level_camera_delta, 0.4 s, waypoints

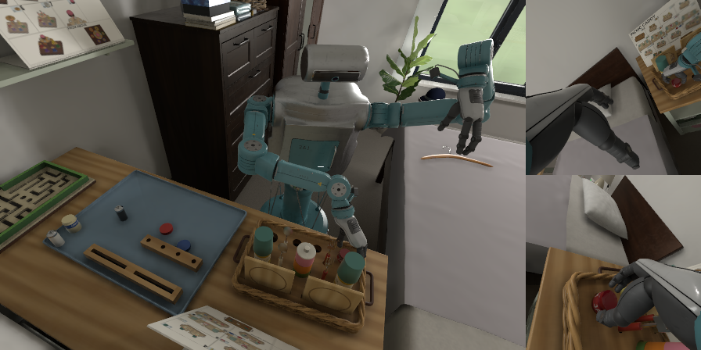R 296 706 448, -3 100 -3, 45 -1 -89, 50, tips 15 14 124, 22 79 126, 4 79 125. L 556 385 623, 0 100 0, 3 0 100, 96, tips 15 12 123, 21 -106 124, 4 -106 125. Base. Camera 778, 3 66 75, 100 -4 0

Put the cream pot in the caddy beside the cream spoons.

R500467500500500500501t500500500i500500500m500500500 L500500500500500500500 B500500500
